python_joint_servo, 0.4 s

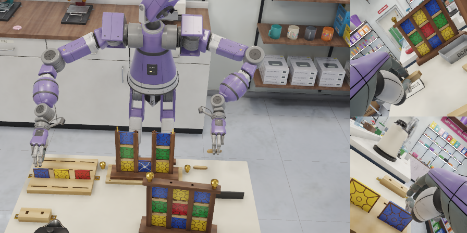R joints 57 67 -63 77 11 -8 69, 584 -447 91, 44 0 -90, 90 0 44, 13, tips 20 63 113, 21 90 125, 4 91 125, -10 38 59. L joints 81 77 -102 119 -15 -43 104, 483 307 113, 43 0 -90, -90 0 -43, 6, tips 22 -65 111, 21 -87 125, 4 -86 125, -10 -38 59. Torso joints 493. Base. Camera 2001 85 1367, -81 2 -58, -1 100 5
right.servo_j([0.991, 1.177, -1.092, 1.349, 0.189, -0.136, 1.207])
right.gripper.move(0.013)
right.move_thumb(0.020, 0.063, 0.113)
right.move_index(0.021, 0.090, 0.125)
right.move_middle(0.004, 0.091, 0.125)
right.move_ring(-0.010, 0.038, 0.059)
left.servo_j([1.420, 1.344, -1.781, 2.071, -0.262, -0.748, 1.812])
left.gripper.move(0.006)
left.move_thumb(0.022, -0.065, 0.111)
left.move_index(0.021, -0.087, 0.125)
left.move_middle(0.004, -0.086, 0.125)
left.move_ring(-0.010, -0.038, 0.059)
torso.move(0.493)
base.move(0.000, 0.000, 0.000)

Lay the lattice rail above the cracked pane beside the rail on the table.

right.servo_j([0.990, 1.177, -1.091, 1.349, 0.189, -0.136, 1.207])
right.move_index(0.021, 0.091, 0.125)
right.move_middle(0.004, 0.090, 0.125)
right.move_ring(-0.010, 0.037, 0.059)
left.servo_j([1.264, 1.227, -1.839, 1.799, -0.618, -0.696, 2.168])
left.gripper.move(0.000)
left.move_thumb(0.023, -0.072, 0.105)
left.move_index(0.021, -0.079, 0.125)
left.move_middle(0.004, -0.082, 0.125)
